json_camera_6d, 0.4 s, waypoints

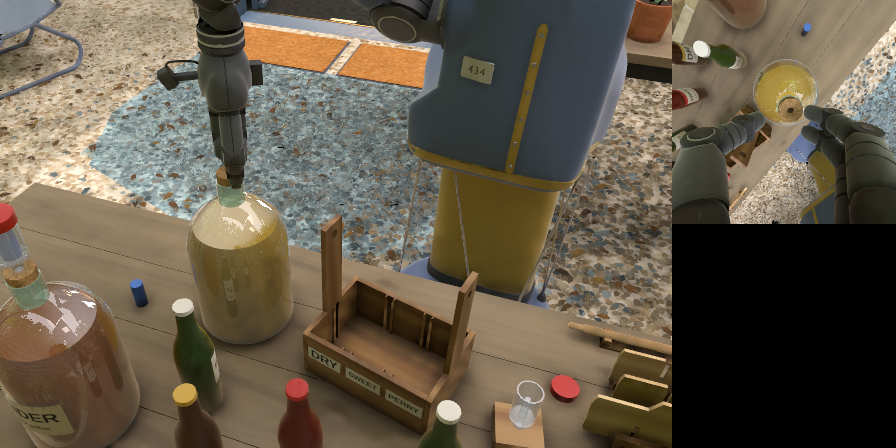R -152 -95 885, -4 75 66, -21 -66 73, 49, tips 0 -37 177, 15 35 178, -15 35 178. Base. Camera 1560, 0 -76 -65
{"arm": {"position": [-0.152, -0.095, 0.885], "rotation": [-0.977, 0.113, -0.179, -0.208, -0.656, 0.725], "gripper": 0.049, "thumb": [0.000, -0.037, 0.177], "index": [0.015, 0.035, 0.178], "middle": [-0.015, 0.035, 0.178]}, "base": [0.000, 0.000, 0.000]}

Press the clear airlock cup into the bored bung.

{"arm": {"position": [-0.026, -0.068, 0.817], "rotation": [-0.858, 0.117, -0.501, -0.481, -0.529, 0.699], "gripper": 0.050, "thumb": [0.000, -0.037, 0.177], "index": [0.015, 0.035, 0.178], "middle": [-0.015, 0.036, 0.178]}, "base": [0.000, 0.000, -0.001]}
